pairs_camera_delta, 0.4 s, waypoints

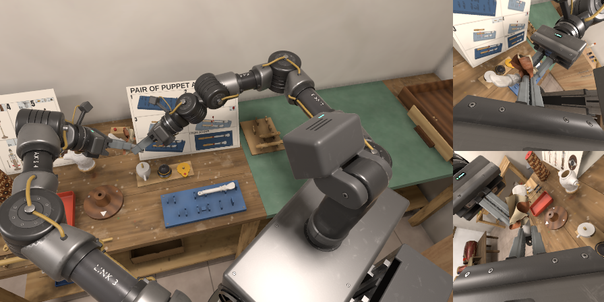R -271 -7 935, -81 56 17, -3 -34 94, 13. L -296 -17 906, 66 12 74, 68 31 -66, 2. Base. Camera 1047, 5 -60 -80

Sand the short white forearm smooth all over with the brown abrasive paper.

R: position x=-1 y=+1 z=-2 rotation rx=+0.0 ry=-0.4 rz=-0.1 grip=-13 | L: position x=-1 y=+3 z=+1 rotation rx=+0.1 ry=+0.0 rz=+0.0 grip=-2 | base forward=+0 left=+0 turn_left=+0.0
